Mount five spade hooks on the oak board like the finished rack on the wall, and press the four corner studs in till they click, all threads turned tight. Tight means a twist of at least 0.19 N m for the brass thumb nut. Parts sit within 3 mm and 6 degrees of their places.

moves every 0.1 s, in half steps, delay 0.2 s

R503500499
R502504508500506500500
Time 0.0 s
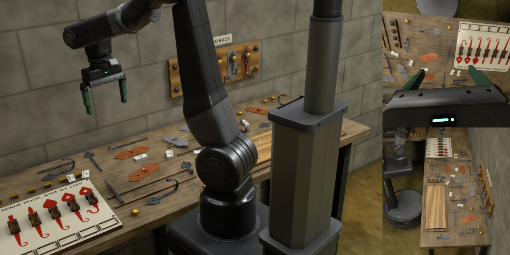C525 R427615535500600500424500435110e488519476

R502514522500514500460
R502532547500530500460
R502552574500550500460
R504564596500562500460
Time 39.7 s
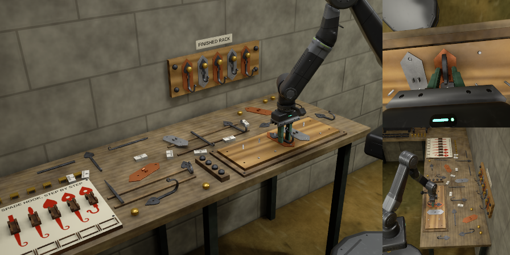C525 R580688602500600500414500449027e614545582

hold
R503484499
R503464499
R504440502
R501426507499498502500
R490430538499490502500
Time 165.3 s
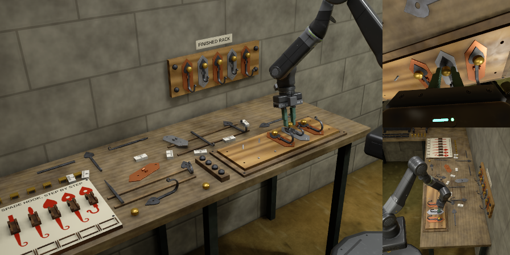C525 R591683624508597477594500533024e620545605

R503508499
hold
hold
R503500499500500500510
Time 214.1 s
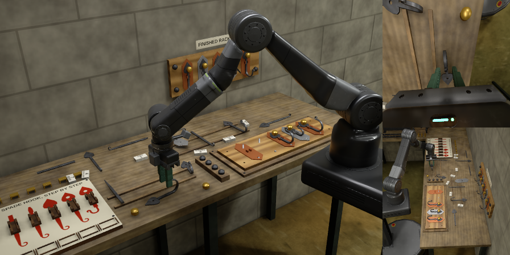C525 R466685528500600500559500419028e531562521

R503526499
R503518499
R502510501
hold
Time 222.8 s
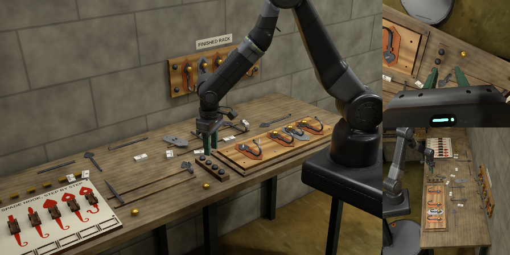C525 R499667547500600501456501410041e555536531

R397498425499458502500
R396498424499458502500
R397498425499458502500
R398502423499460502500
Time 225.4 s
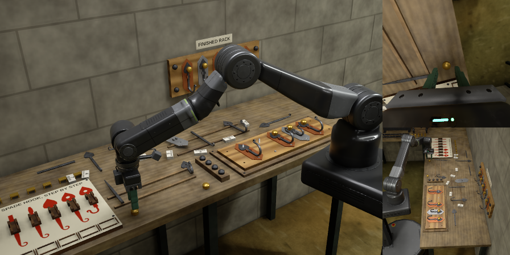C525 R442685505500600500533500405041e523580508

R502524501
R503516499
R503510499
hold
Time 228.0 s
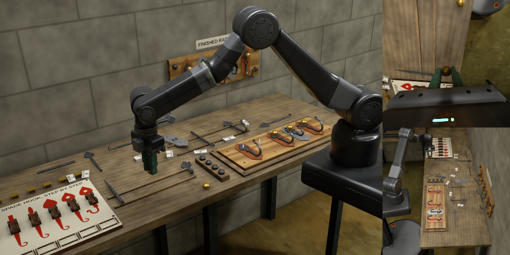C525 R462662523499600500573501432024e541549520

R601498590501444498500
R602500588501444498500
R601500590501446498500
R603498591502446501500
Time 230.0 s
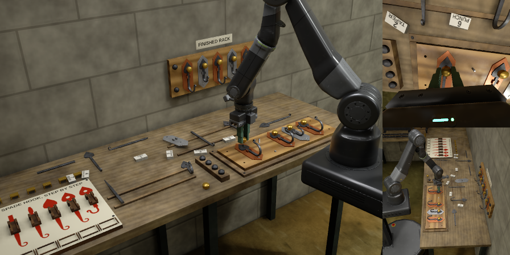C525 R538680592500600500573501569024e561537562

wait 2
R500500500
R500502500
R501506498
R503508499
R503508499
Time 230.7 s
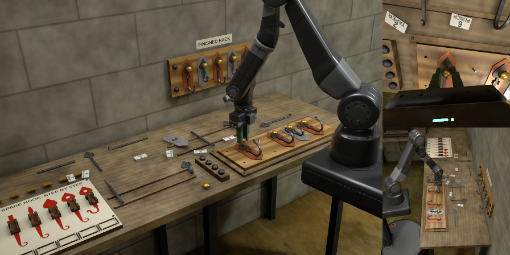C525 R538681592500600500573501568024e561538563

R503506499
R501506498
R501508498
R503506499
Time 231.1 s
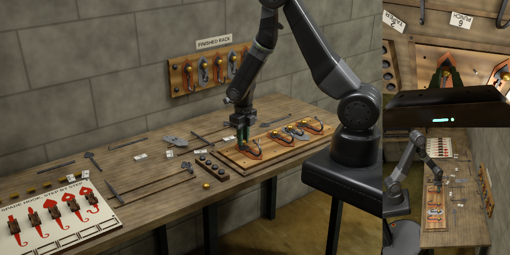C525 R538683592500600500573501568024e559539563

hold
hold
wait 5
R500498500500548500500
R500498500500598500500
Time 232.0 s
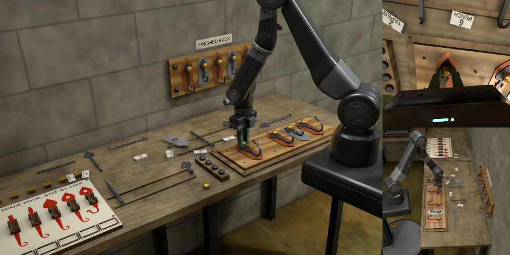C525 R538684592500600500573500569023e558540564

R500498500500616500500
R500498500499618502500
R500498500499618502500
R500498500500618500500
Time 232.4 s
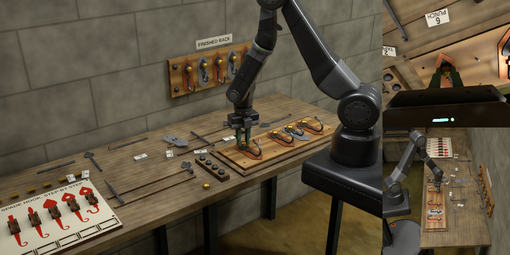C525 R538684592500600499600500507024e558540564

R500498500500618500500
R500498500500616500500
R500498500500616500500
R500498500500618500500
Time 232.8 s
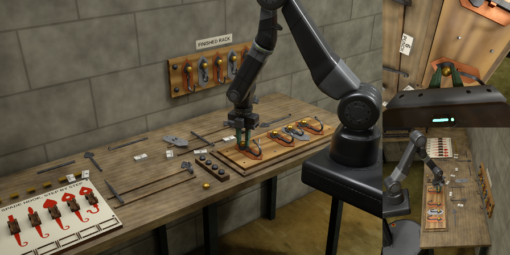C525 R538684592499600500569500428023e558540564

R500498500500618500500
R500498500499618502500
R500498500499618502500
R500498500500618500500
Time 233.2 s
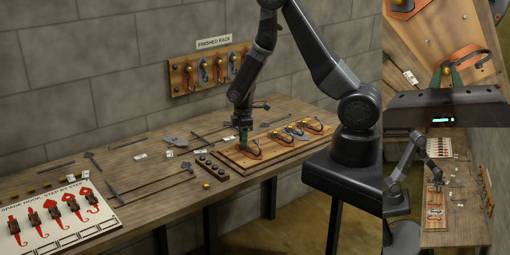C525 R538684592500600500489500401023e558540564

R500498500500618500500
R500498500499618502500
R502498501499618502500
R502498501500618500500
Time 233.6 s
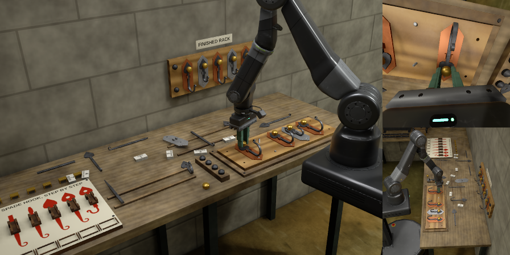C525 R538684592500600500416500446023e558540564

R502500501500618500500
R502500501500618500500
R502500501500618500500
R502500501500618500500
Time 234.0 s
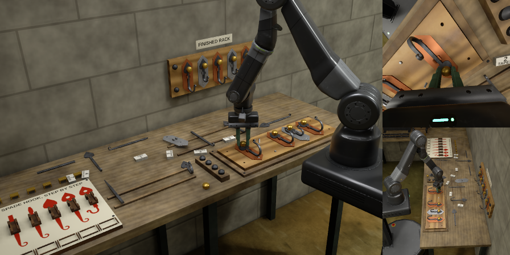C525 R538684592500600500405500530023e558540564

R502500501500618500500
R502500501500618500500
R502500501500618500500
R502500501500610500510
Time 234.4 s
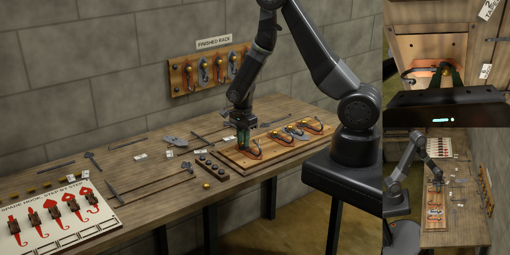C525 R538684592500600500463500593023e558540564

R502500501500570500509
hold
R502500501500504500500
R501498498500492500500
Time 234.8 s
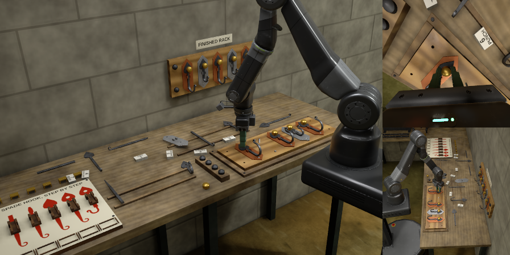C525 R538684592500600500525500597033e558540564

R501498498500450500500
R501498498500404500500
R503500499502384501500
R503498499501382503500
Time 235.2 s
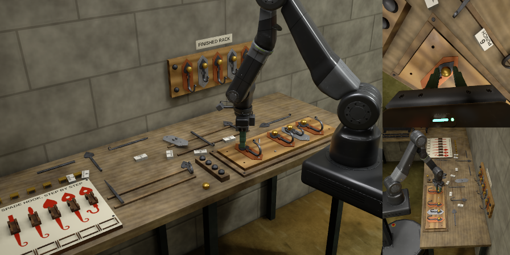C525 R538684592500600500501500600032e558540564

R503498499500380500500
R503498499500380500500
R501500498500380500500
R503500499500380500500
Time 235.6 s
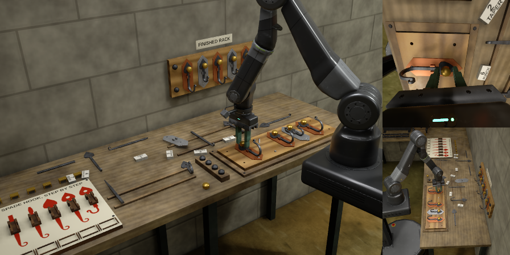C525 R538684592500600500423500563032e558540564

R503498499500380500500
R503498499500380500500
R501498498500380500500
R501500498500380500500
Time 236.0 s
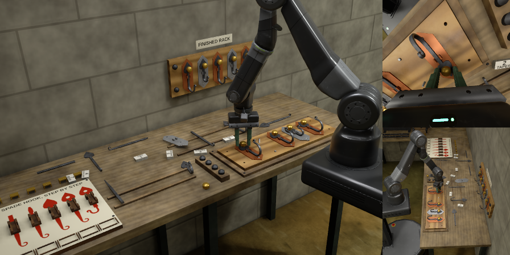C525 R538684592500600500402500479032e558540564

R503500499502380501500
R502498501502380501500
R501498498500380500500
R501498498500380500500
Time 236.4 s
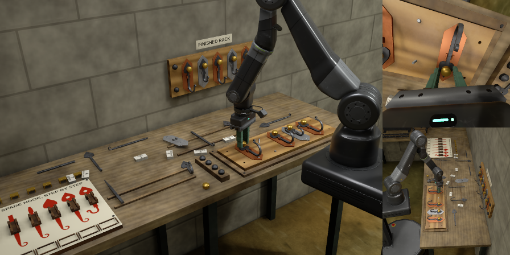C525 R538685592499600500456500410032e558540564

R503498499500380500500
R502498501502382501500
R502500501502382501500
R503500499500380500500
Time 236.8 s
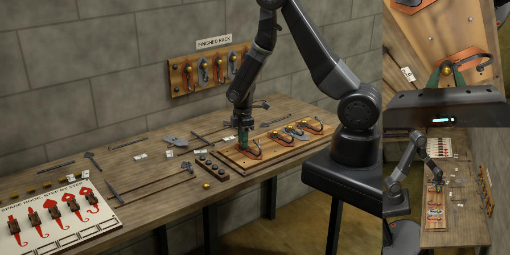C525 R538684592500600500542500409032e558540564

R503498499500380500500
R501498498502380501500
R501498498502380501500
R503498499500380500500
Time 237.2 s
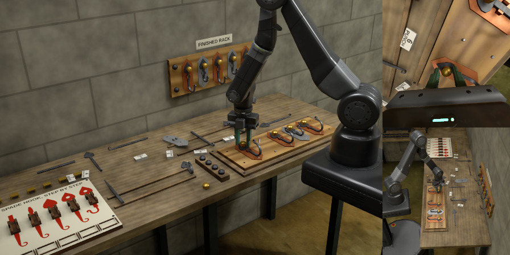C525 R538684592500600500597500476032e558540564

R503498499500380500500
R503500499500388500489
R501500498500430500500
hold
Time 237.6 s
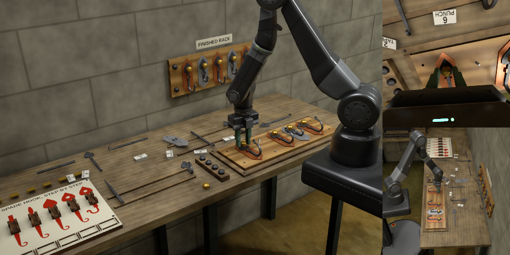C525 R538684592500600500580500561032e558540564

R500498500502496501500
hold
R502498501500500500497
hold
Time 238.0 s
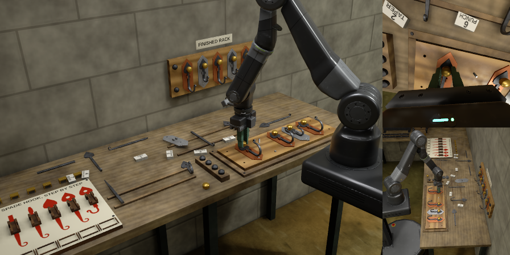C525 R538685592500600500565500576024e558540564

hold
R500498500499550502500
R500498500499600502500
R503498499500618500500
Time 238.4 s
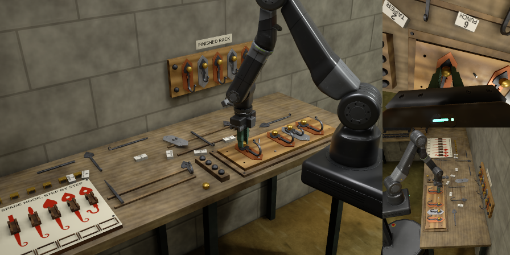C525 R538685592500600500568500573024e558540564

R503498499500620500500
R501498498500620500500
R501498498500620500500
R501498498500620500500
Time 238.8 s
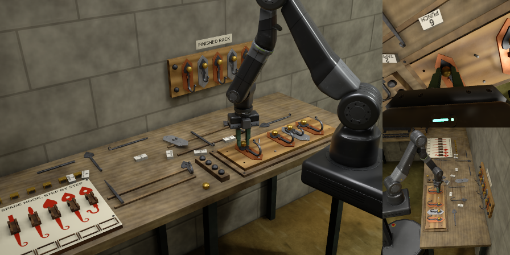C525 R538685592499600500600501494024e558540564

R501498498500620500500
R501498498500620500500
R500498500500620500500
R500498500499620502500
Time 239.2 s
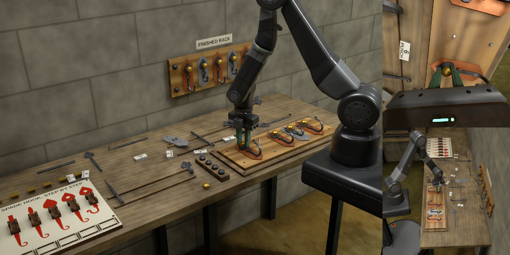C525 R538685592500600500557500418024e558540564

R500498500499620502500
R500498500500620500500
R500498500500620500500
R500500500499620502500
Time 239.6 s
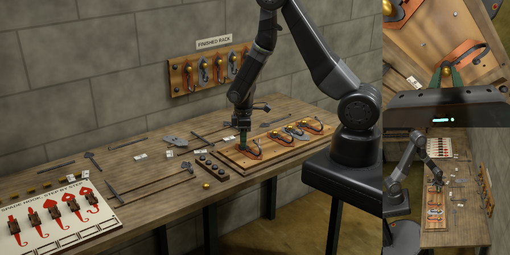C525 R538685592500600500472500404024e558540564

R500500500499620502500
R500500500500620500500
R500500500500620500500
R500500500499620502500
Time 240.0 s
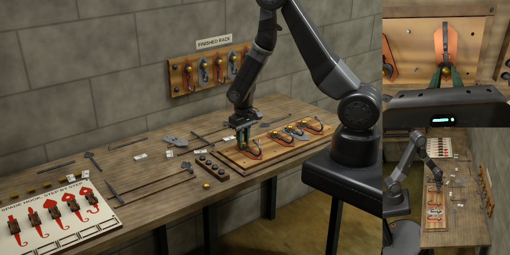C525 R538685592500600500408500462024e558540564

R502500501499620502500
R502500501500620500500
R502500501500620500500
R502500501500620500500
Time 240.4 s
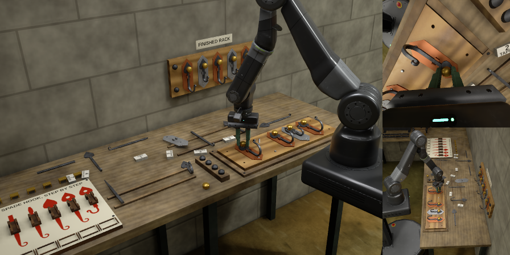C525 R538685592500600500413500549024e558540564

R502500501500620500500
R502500501500618500500
R502500501500610500508
R502500501500570500500
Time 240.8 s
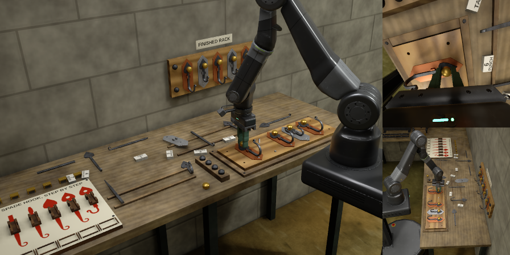C525 R538685592500600500483500599024e558540564

R503500499500526500500
hold
R503498499500492500500
R501498498502450501500
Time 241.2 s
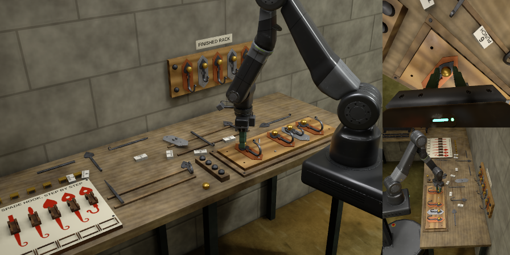C525 R538685592500600500526500597032e558540564

R501498498502404501500
R503498499500384500500
R503498499500382500500
R503500499500380500500
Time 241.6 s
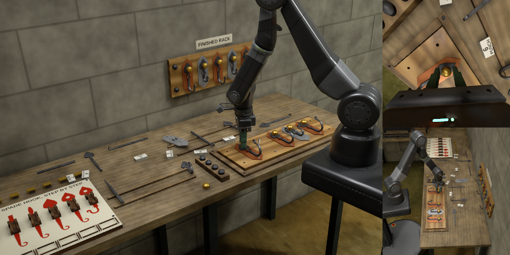C525 R538685592500600500478500598032e558540564

R501500498500380500500
R500498500500380500500
R502498501500380500500
R503498499500380500500
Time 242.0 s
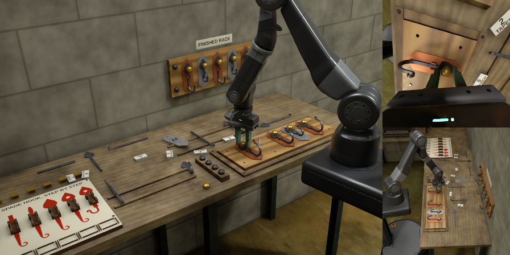C525 R538685592500600500410500544032e558540564

R503498499502380501500
R501498498502380501500
R503500499500380500500
R503500499500380500500
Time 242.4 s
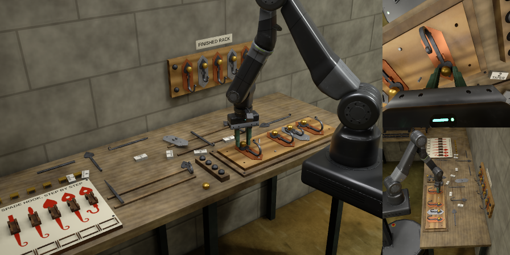C525 R538685592499600500410500457032e558540564

R503498499500380500500
R501498498500380500500
R501498498500380500500
R502500501502380501500
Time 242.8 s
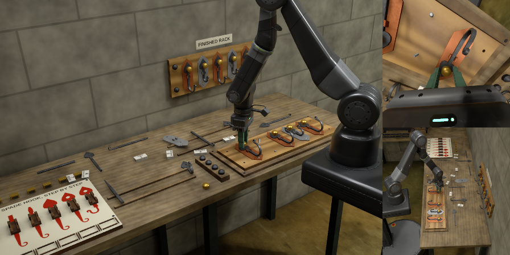C525 R538685592500600500477500403032e558540564

R502498501502380501500
R503498499500382500500
R501498498500382500500
R501500498502380501500
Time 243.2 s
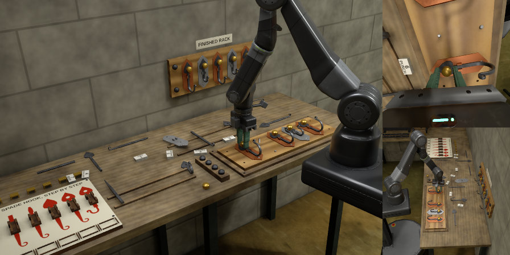C525 R538685592500600500562500421032e558540564

R503500499502380501500
R503498499500380500500
R503498499500380500500
R500498500500380500500
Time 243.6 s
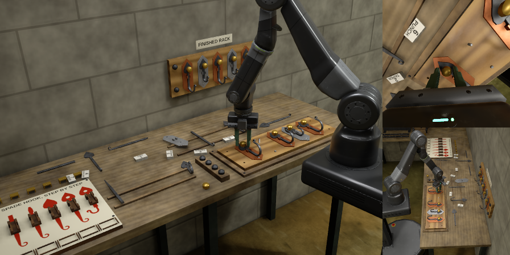C525 R538685592500600500600500499032e558540564

R503500499500388500489
R503500499502430501500
hold
R501498498500496500500
